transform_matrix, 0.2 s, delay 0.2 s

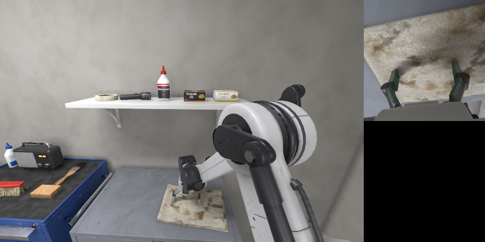R 641 211 42, -1 0 -100, -9 -100 0, 126. Base. Head 3 18. Camera 72 205 691, 95 5 -31, 5 -100 0
matrix: 0.996 -0.086 -0.007 0.641 -0.086 -0.996 0.003 0.211 -0.007 -0.002 -1.000 0.042; gripper: 0.126
base: 0.000 0.000 0.000
head: 0.053 0.312

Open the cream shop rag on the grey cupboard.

matrix: 0.999 0.032 -0.004 0.663 0.032 -0.999 0.002 0.206 -0.004 -0.002 -1.000 0.036
